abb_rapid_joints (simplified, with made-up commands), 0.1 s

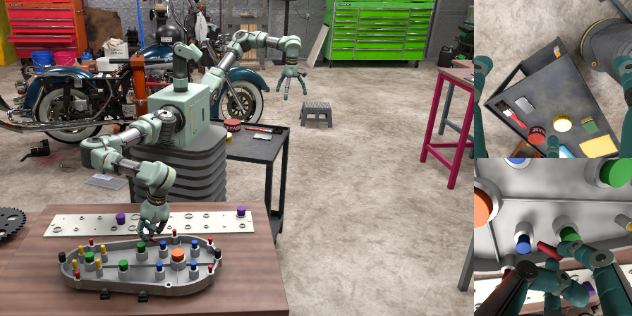R joints 73 103 -74 95 -132 127 -49, 216 -639 1094, -23 3 -97, -97 6 23, 22, tips 0 28 102, 13 7 148, -13 6 148. L joints -17 129 22 94 -87 107 -107, 414 434 1300, 0 0 -100, 0 -100 0, 142, tips 0 82 147, 71 -41 147, -71 -41 147. Torso joints 482. Base. Camera 840 -1623 1909, -29 86 -42, 94 33 1
T_ROB_R: MoveAbsJ [72.7,102.6,-74.1,94.7,-131.6,127.3,-49.0], v10, fine, tool0;
T_ROB_R: g_MoveTo 21.7;
T_ROB_R: Set_thumb [0.0,27.7,102.1];
T_ROB_R: Set_index [12.8,6.7,147.5];
T_ROB_R: Set_middle [-12.8,6.5,148.4];
T_ROB_L: MoveAbsJ [-17.0,129.2,21.9,93.8,-86.6,106.6,-107.2], v10, fine, tool0;
T_ROB_L: g_MoveTo 142.1;
T_ROB_L: Set_thumb [0.0,82.0,146.6];
T_ROB_L: Set_index [71.1,-41.0,146.5];
T_ROB_L: Set_middle [-71.1,-41.0,146.5];
Set_torso [482.1];
Set_base [0.0,0.0,0.0];

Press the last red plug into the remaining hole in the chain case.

T_ROB_R: MoveAbsJ [78.0,109.0,-78.3,108.6,-131.3,128.0,-45.0], v600, fine, tool0;
T_ROB_R: g_MoveTo 19.8;
T_ROB_R: Set_thumb [0.0,28.0,101.3];
T_ROB_R: Set_index [11.2,6.5,147.0];
T_ROB_R: Set_middle [-12.0,5.8,147.4];
T_ROB_L: MoveAbsJ [-16.9,129.2,21.8,93.9,-86.7,106.5,-107.1], v10, fine, tool0;
Set_base [-0.2,0.1,0.0];
